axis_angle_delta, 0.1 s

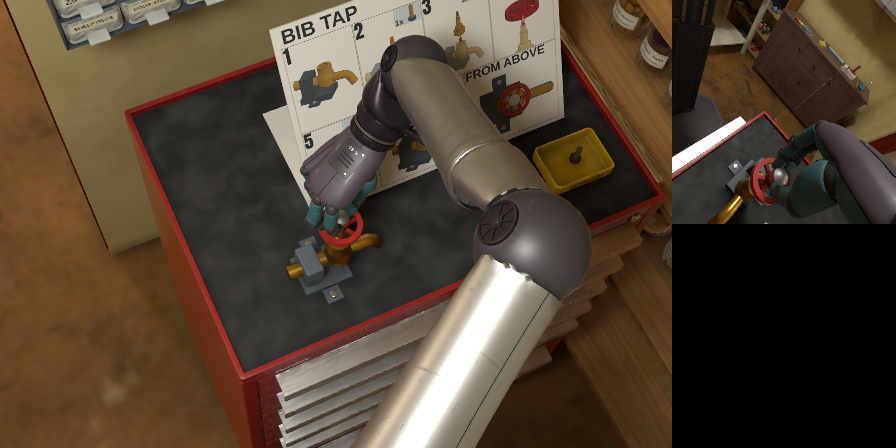R 538 -123 156, 0 0 -100, -51 86 0, 14, tips 14 31 124, 23 60 125, 6 60 125, -10 43 56, -22 42 50. Base. Camera 1 29 1300, 42 -11 -90, -19 -98 4

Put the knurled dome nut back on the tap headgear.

position: -0.1 0.1 -0.1; rotation: 0.00 0.00 -1.00 28.0; gripper: 0.0; thumb: 0.1 1.9 -0.7; index: -0.2 -0.9 -0.3; middle: -0.1 -1.0 -0.4; ring: 0.0 0.0 0.0; little: 0.0 0.0 0.0
base: 0.0 0.0 0.0
